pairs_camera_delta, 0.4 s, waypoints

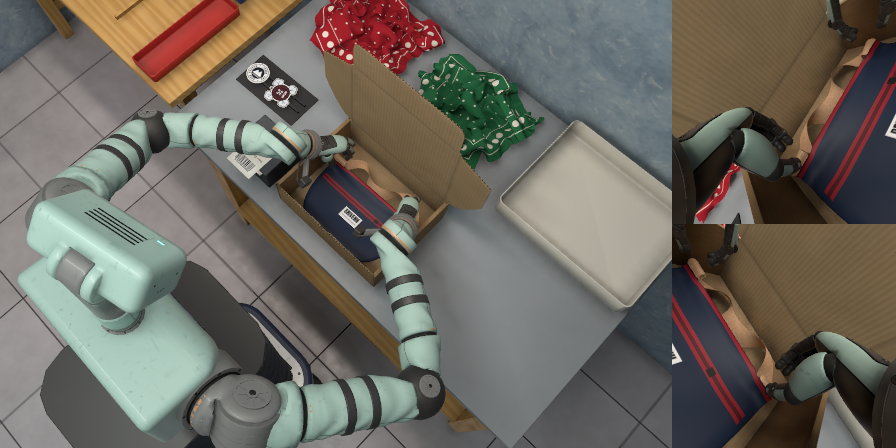R 155 -16 1383, 8 22 97, 43 -89 17, 22, tips 13 22 105, 17 57 106, 3 57 105. L 9 -151 1435, 13 28 95, -89 46 -1, 19, tips 12 -25 104, 18 -57 106, 3 -56 105. Base. Camera 1367, -3 -33 -94

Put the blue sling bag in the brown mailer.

R: position x=+5 y=+5 z=+14 rotation rx=-2.4 ry=-0.4 rz=+2.4 grip=+18 thumb thumb_x=+0 thumb_y=-9 thumb_z=+0 index index_x=+0 index_y=+9 index_z=+0 middle middle_x=+0 middle_y=+9 middle_z=+0 | L: position x=+5 y=+5 z=+14 rotation rx=-1.5 ry=-2.9 rz=-1.2 grip=+21 thumb thumb_x=+0 thumb_y=+12 thumb_z=+1 index index_x=+0 index_y=-9 index_z=+0 middle middle_x=+0 middle_y=-10 middle_z=+1 | base forward=+0 left=+0 turn_left=+0.0
